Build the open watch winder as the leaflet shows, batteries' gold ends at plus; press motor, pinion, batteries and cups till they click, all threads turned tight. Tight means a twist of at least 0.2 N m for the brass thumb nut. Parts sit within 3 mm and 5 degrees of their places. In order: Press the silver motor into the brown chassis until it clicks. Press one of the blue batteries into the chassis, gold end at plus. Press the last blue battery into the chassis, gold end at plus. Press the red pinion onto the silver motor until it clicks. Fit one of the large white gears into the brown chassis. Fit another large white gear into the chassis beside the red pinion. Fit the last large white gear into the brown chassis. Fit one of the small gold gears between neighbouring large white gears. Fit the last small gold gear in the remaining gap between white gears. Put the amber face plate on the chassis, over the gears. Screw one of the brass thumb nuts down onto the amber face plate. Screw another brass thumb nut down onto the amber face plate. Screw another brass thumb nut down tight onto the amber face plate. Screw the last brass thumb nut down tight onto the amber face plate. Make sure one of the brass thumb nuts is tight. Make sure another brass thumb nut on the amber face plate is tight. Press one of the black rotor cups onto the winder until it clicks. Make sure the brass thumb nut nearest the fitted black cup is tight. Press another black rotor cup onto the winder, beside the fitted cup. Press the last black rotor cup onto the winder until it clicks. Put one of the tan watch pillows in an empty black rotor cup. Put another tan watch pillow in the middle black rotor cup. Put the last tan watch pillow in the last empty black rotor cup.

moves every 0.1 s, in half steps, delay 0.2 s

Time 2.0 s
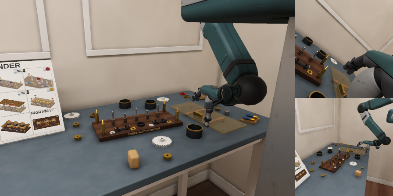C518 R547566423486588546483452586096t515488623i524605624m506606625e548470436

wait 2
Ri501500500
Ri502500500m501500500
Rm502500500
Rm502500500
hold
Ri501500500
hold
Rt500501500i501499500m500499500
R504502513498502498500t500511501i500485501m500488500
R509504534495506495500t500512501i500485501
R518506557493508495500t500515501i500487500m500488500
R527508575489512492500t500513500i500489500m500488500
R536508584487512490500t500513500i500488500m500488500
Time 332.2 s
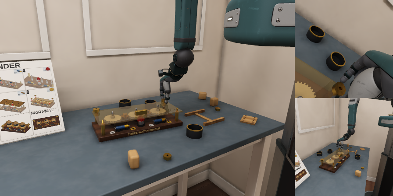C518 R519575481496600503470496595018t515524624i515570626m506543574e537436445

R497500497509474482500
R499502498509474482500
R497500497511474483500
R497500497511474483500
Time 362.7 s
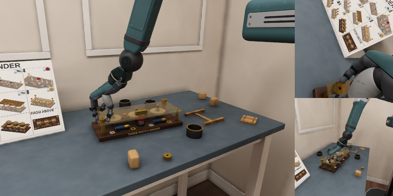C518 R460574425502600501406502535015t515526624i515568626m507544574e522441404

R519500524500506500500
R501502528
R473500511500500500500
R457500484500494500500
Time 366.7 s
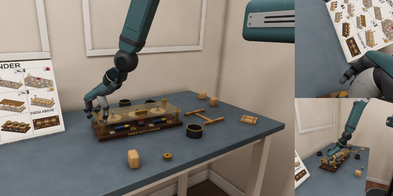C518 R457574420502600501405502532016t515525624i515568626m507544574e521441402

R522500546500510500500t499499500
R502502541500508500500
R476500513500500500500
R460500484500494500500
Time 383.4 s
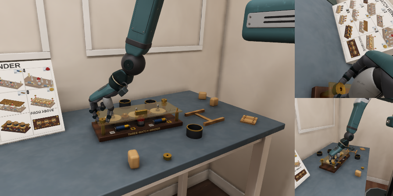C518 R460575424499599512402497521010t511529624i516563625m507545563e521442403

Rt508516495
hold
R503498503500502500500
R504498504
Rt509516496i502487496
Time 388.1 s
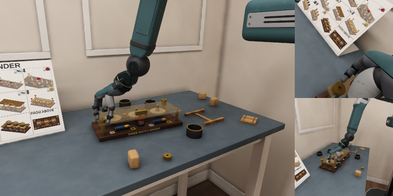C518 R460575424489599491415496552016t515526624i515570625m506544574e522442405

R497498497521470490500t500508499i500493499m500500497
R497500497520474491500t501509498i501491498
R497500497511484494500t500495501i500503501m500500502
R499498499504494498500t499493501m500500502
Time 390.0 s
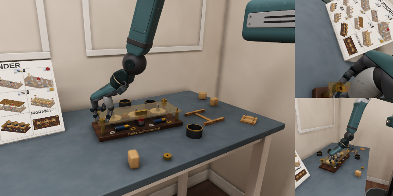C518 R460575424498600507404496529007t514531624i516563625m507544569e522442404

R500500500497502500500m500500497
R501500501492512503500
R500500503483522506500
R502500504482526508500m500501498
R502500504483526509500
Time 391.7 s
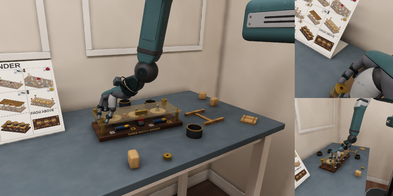C518 R460574423464590476438496578005t505534622i518564626m507545563e522445406

Rt517524491i502472487
Rt507508498i500490497
R503502508500502503500t500499500i500501500
Rt500497500i500503500
Rt500495500i500505500
R502504504t505491501i498506499m500499505
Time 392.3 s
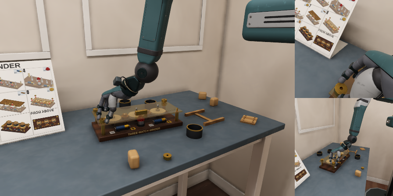C518 R460574424464590476438496579009t505532622i518567626m507545563e522445407

R500504500t508491502i497503499m500498507
R501498499t511489503i497502500m500499509
R501476499t507495502
R510456496501498499500t502499500m499501504
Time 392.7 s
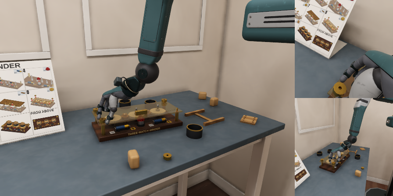C518 R460575424463590476439496579019t512523624i516571625m507543570e522445407

R536462479507490493500t500502500
R564482462514480488500
R579502451517476485500m500500501
R588514448518474484500
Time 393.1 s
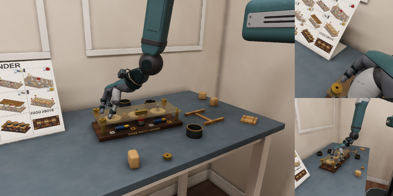C518 R468568420469593478433495574021t515522624i515572626m506544573e524436405

R591514448518472484500
R592510450518472484500
R592500450515472484500
R592492450515472484500
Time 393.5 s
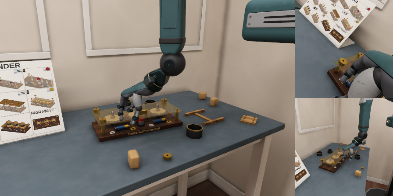C518 R488570410483598486419494558020t515522624i515572626m506544574e524433403

R594488451517470485500
R589492455517470485500
R573520464511476488500
R552550475508484491500
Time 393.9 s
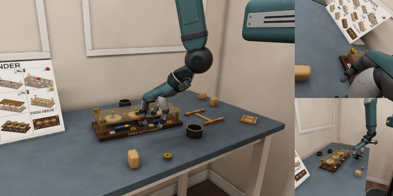C518 R509569400496600497408497538020t515522624i515572626m506544574e524430400

R527560487
R510552496501498499500
R501530499
R500510500
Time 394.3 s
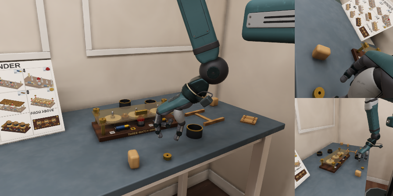C518 R516579397500600500405500531020t515522624i515572626m506544574e520442400

R500500500500500500500
hold
R499502499
R498514490500496500500
R497526480500494500500
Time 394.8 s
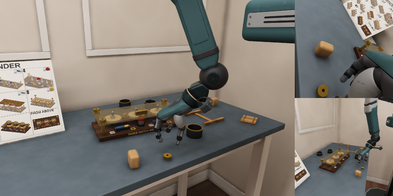C518 R516581397500600500405500531020t515522624i515572626m506544574e520444400

R497534480499494499500
R497538486
R500534494500498500500
R501526499
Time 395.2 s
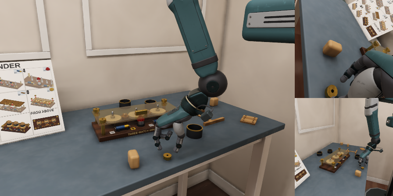C518 R515588393500600500404501527020t515522624i515572626m506544574e518451397

R500514500
hold
hold
hold
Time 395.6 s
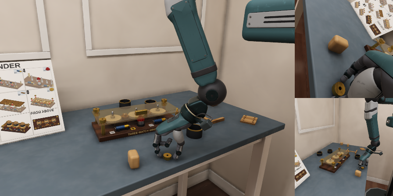C518 R515591393500600500404500527020t515522624i515572626m506544574e518455397

Rt500505500i500493500
hold
Rt500505500i500493500
Rt500505500i500493500
Rt500504500i500493500
Rt500502500i500496499
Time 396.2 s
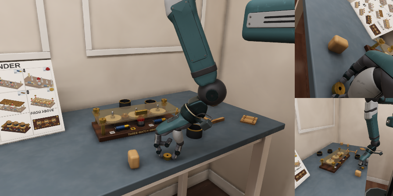C518 R515591393500600500404500527012t515527625i515565626m506544574e518455397

Rt500506498i501493497m500500499
Rt501511497i502489496m500500497
Rt501513496i502488496
Rt502514496m500500497
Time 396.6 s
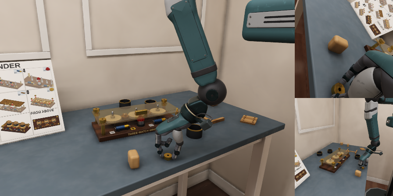C518 R515591393500600500404500527011t515527625i515562626m506544574e518455397

Rm500500497
Rt501512497m500500497
Rm500500497
R500488503
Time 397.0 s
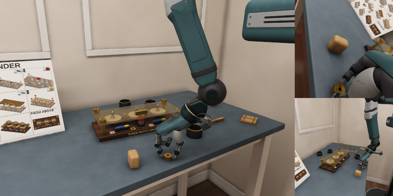C518 R515591393500600500404500527010t515528624i516562625m506544570e518455397

R500466506500502500500m500500497
R499454527500508500500
R496458560500518500500
R496464585500524500500m500500497
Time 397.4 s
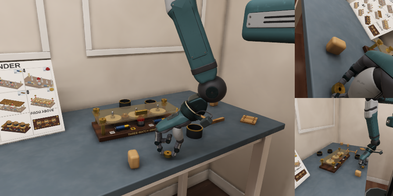C518 R515587394500600500404500528010t515528624i516562625m506544567e519448399

R502470596500528500500
R509472600500528500500
R515472600501528499500
R521472600501528499500
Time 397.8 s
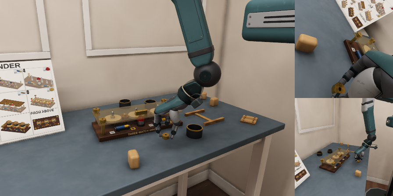C518 R515579412500600500411500545010t515528624i516562625m506544564e526439413

R526470600500528500500
R533472598500526500500
R538474597501526499500
R542474592501526499500
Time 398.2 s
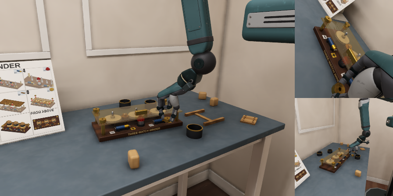C518 R519573433500600499422501563010t515528624i516562625m506544563e538432426

R543474585500524500500
R538486567500518500500
R528504546501512499500
R518514525501506499500
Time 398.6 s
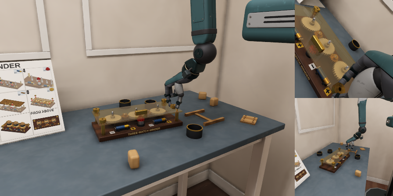C518 R527568451500600499435501576010t515528624i516562625m506544563e549427434

hold
hold
hold
hold
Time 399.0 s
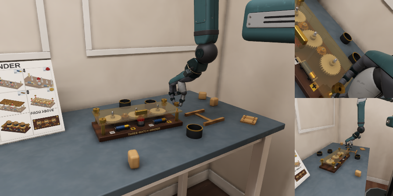C518 R530570456501600500438501578010t515528624i516562625m506544563e550429436

R501504501500502500500
R503508500
R503508500501502501500
R501508501
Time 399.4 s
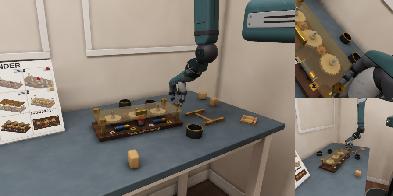C518 R530570456501600500438501579010t515528624i516562625m506544563e550429437

R500510500
R500510500
R500508500
R500508500
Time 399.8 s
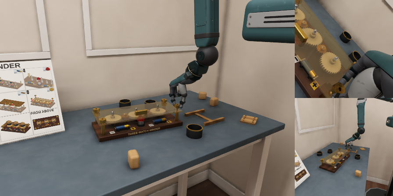C518 R531572456500600500439500579010t515528624i516562625m506544563e550432438

hold
hold
hold
R518500495500504500500t501509498i501491498m500501499
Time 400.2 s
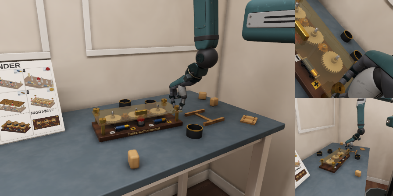C518 R531574456500600500439500579010t515528624i516562625m506544563e550433438

R532500492500506500500t500503499i500497499m500501500
R534500505499508499500t499497500i500499499m500499500
R520500519499506499500t499492501i501500499m500499501
R485500519500500500500t499494501i500502500
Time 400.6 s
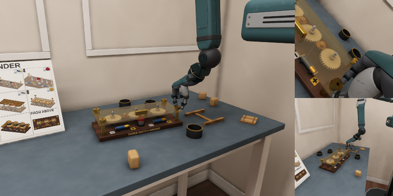C518 R535574456500600500442500581008t516532623i515564626m506545563e552433440

R455500507500492500500i500505500m500500504
R443500487500486500500m500500506
R453498471500486500500m500498504
R479498469t506507499m500499503
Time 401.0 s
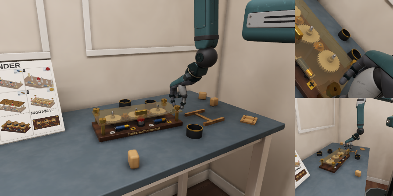C518 R529574457500600499438501579021t510520625i515567625m506544567e549433437

R512500476t504508499m500500502
R542502493500508500500t501502500m500501504
R560500513500514500500
R546500527500514500500
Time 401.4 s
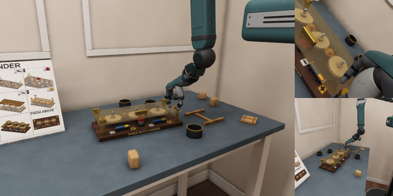C518 R530573453500600500437500578014t516527624i515568625m506543570e548433437

R522502532499510499500i499494499m500500502
R486500526500500500500i500495500
R458500509500492500500i500498500
R446500487500486500500
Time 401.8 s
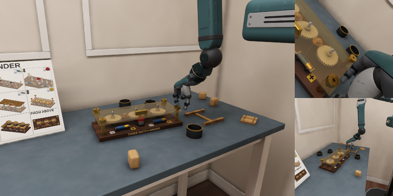C518 R534574459500600499442500581014t516526624i515568625m507543573e552433440

R453498471500486500500
R478498471501492501500i500501500
R512500476t504508499
R544500492500508500500t501502500
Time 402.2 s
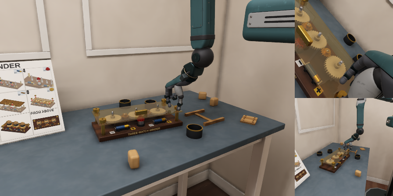C518 R526573454500600500435500576016t515524625i515567625m507543574e547432435

R558500511500514500500
R545500529500514500500t499499500
R522502532499510499500i499494499
R485500524500502500500
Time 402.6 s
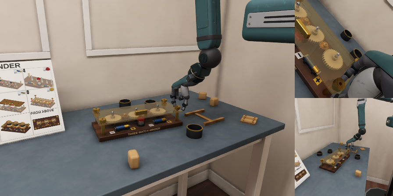C518 R535574456500600500441500581016t516526625i515571626m507543574e552433439

R456500508500492500500i500498500
R447500489500486500500
R453498471500486500500
R479498469t506507500
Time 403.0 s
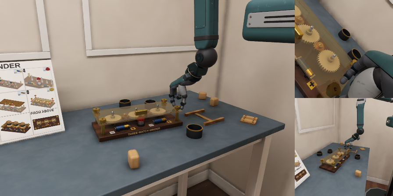C518 R529574457500600499438501579020t510520625i515568625m507543574e549433437

R512500476t504508499
R542500493500506500500t501503500
R558500511500514500500t499500500
R545500529500514500500t499499500
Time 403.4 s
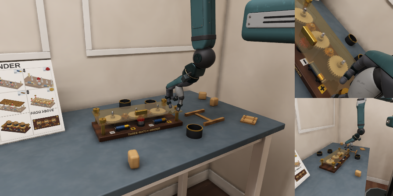C518 R530574453500600500437501578013t516527624i515568626m507543574e548433437

R525502532500510500500
R486500523500500500500
R456500508500492500500
R445500489500486500500
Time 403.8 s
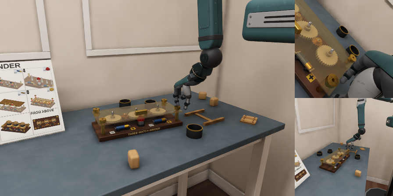C518 R534574458500600499442500581014t515526624i515568626m507543574e552433440

R453500471500486500500
R479498469t506507500
R509498476t505508499
R527500498500504500500t501502500
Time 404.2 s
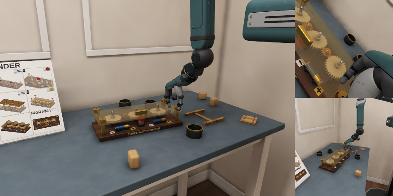C518 R526574454500600499435501576016t514524625i515568625m507543574e547433436

R529500519500510500500
R517500519
hold
hold
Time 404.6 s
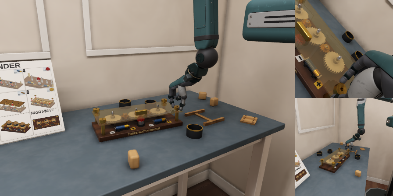C518 R531574456500600499439500579014t516526625i515568625m507543574e550433438

hold
R518500495500504500500
R531500494500506500500
R527502509500508500500
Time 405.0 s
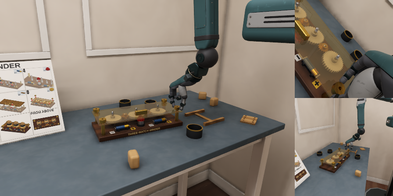C518 R532574455500600500439500580015t516526625i515568626m507543574e550433438

R516502524500506500500
R485500522500500500500
R456500508500492500500
R445500489500486500500
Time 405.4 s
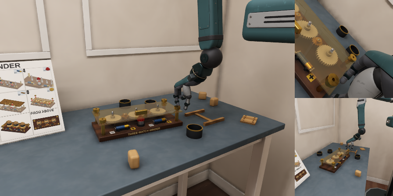C518 R534574458500600499442500582014t515526625i515568626m507543574e552433440

R453498471500486500500
R478498471501490501500
R512500476500498500500t504507499
R542500490500508500500t501502499
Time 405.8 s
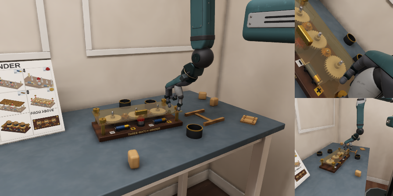C518 R526574454500600500435500576016t515524625i515568625m507543574e547433436

R558500511500514500500
R545500529500514500500t499499500
R525502532499510499500
R486500523500502500500i500496499
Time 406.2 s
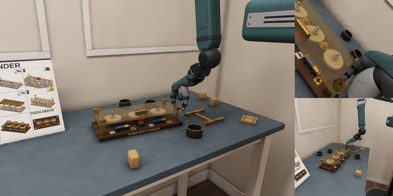C518 R535574456500600500441500581015t516526624i515571626m507543574e552433439

R456500508500492500500i500499500
R446500487500486500500
R454498473500486500500
R480498472t505507500
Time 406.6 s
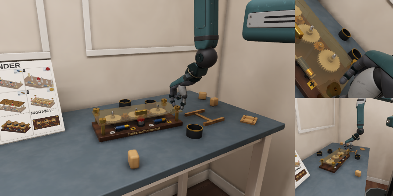C518 R529574457501600499438501578020t511520625i515568626m507543574e549433437

R512500476t504508499
R542500490500508500500t501502500
R558500511500514500500
R545500529500514500500t499499500
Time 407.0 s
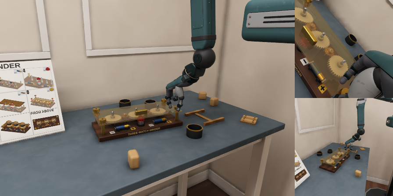C518 R530574453500600499437501578013t516527624i515568626m507543574e548433437

R525502532500510500500
R488500524500500500500i500496499
R456500508500492500500i500499500
R445500489500486500500
